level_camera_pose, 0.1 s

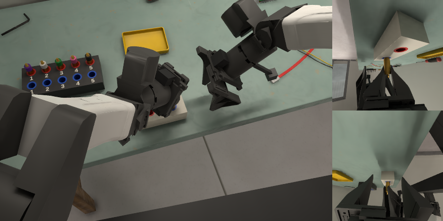R 121 616 373, -64 75 -15, 17 -6 -98, 75. L 29 605 352, 57 59 58, -72 0 70, 15. Camera 668, 2 88 47, 100 -2 0
R530654343436575485517494402075 L507651338557559558428500570015

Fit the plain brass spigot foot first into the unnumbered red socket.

R529655343435574483520494402075 L508644338558558558429501570005
